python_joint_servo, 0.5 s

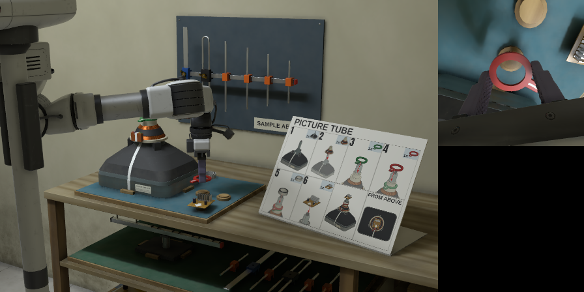R joints 48 96 -103 88 96 -78 88, 804 -56 77, 0 -1 -100, -76 -65 1, 53. Torso joints 585. Camera -603 -1188 632, 77 59 -25, 60 -80 0
arm.servo_j([0.839, 1.671, -1.793, 1.531, 1.674, -1.361, 1.535])
arm.gripper.move(0.053)
torso.move(0.585)

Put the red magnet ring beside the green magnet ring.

arm.servo_j([0.832, 1.828, -1.644, 1.519, 1.822, -1.526, 1.475])
arm.gripper.move(0.043)
